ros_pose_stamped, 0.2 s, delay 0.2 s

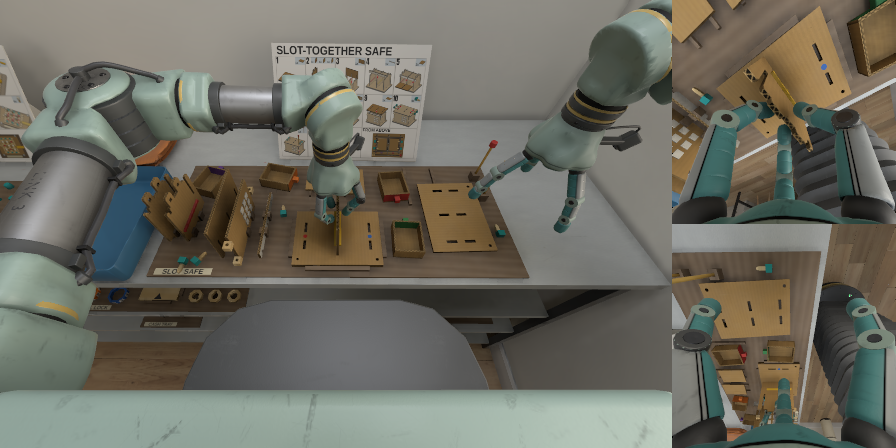R 421 -337 198, 0 0 -100, -86 51 0, 142, tips 0 -82 147, 71 41 147, -71 41 147. L 448 -1 115, 1 -4 -100, -7 -100 4, 25, tips 0 21 146, 17 -10 146, -18 -10 146. Base. Head 0 54. Camera 99 -2 557, 58 0 -82, 0 -100 0
right_pose: {position: {x: 0.4210, y: -0.3365, z: 0.1980}, orientation: {x: -0.495, y: 0.869, z: 0.000, w: 0.002}}
right_gripper: {position: 0.1421}
right_thumb: {thumb_x: 0.0000, thumb_y: -0.0818, thumb_z: 0.1467}
right_index: {index_x: 0.0707, index_y: 0.0408, index_z: 0.1467}
right_middle: {middle_x: -0.0707, middle_y: 0.0408, middle_z: 0.1467}
left_pose: {position: {x: 0.4481, y: -0.0009, z: 0.1150}, orientation: {x: 0.999, y: -0.033, z: 0.007, w: 0.020}}
left_gripper: {position: 0.0245}
left_thumb: {thumb_x: 0.0000, thumb_y: 0.0208, thumb_z: 0.1463}
left_index: {index_x: 0.0173, index_y: -0.0098, index_z: 0.1459}
left_middle: {middle_x: -0.0176, middle_y: -0.0096, middle_z: 0.1464}
base: {forward: 0.0000, left: 0.0000, turn_left: 0.000}
head: {pan: -0.001, tilt: 0.951}

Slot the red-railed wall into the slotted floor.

right_pose: {position: {x: 0.4209, y: -0.3366, z: 0.1979}, orientation: {x: -0.494, y: 0.869, z: 0.000, w: 0.002}}
left_pose: {position: {x: 0.4483, y: 0.0001, z: 0.1438}, orientation: {x: 0.999, y: -0.033, z: 0.007, w: 0.020}}
left_gripper: {position: 0.0259}
left_thumb: {thumb_x: 0.0000, thumb_y: 0.0215, thumb_z: 0.1463}
left_index: {index_x: 0.0181, index_y: -0.0108, index_z: 0.1464}
left_middle: {middle_x: -0.0181, middle_y: -0.0100, middle_z: 0.1467}
base: {forward: 0.0000, left: -0.0001, turn_left: 0.000}
